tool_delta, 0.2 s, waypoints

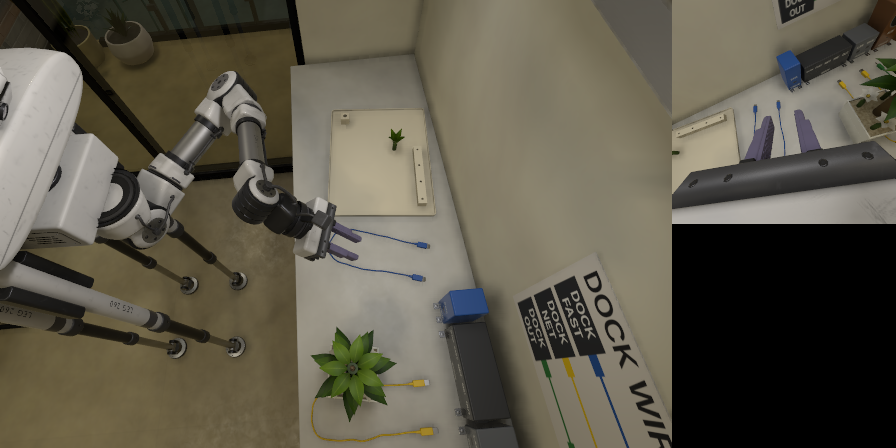R 1 636 250, 75 65 -15, -19 0 -98, 30. Base. Camera 906, -5 90 43, 100 5 0

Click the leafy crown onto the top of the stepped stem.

R483450517509500493500 B500500500
